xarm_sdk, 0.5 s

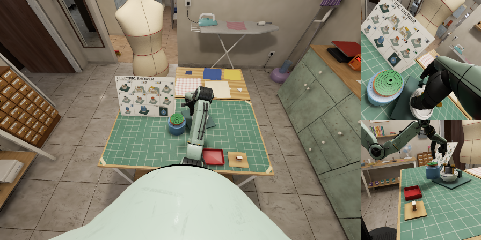R 693 -26 1053, -1 0 -100, 95 30 -1, 42, tips 20 14 149, 20 98 150, 8 52 90, -14 48 79. Camera 103 4 1750, 58 3 -81, 5 -100 0
arm.set_servo_cartesian([692.7, -26.2, 1052.5, -179.4, -0.5, 107.4])
arm.set_gripper_position(309)
arm.move_thumb(19.7, 14.2, 149.0)
arm.move_index(19.7, 97.7, 150.0)
arm.move_middle(7.8, 52.5, 89.8)
arm.move_ring(-13.6, 48.3, 79.5)

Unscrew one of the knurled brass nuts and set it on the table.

arm.set_servo_cartesian([722.1, -88.4, 1060.2, -179.7, -0.1, 85.6])
arm.set_gripper_position(145)
arm.move_thumb(19.7, 29.3, 149.1)
arm.move_index(19.9, 82.8, 150.0)
arm.move_middle(7.8, 52.5, 89.9)
arm.move_ring(-13.6, 48.3, 79.6)
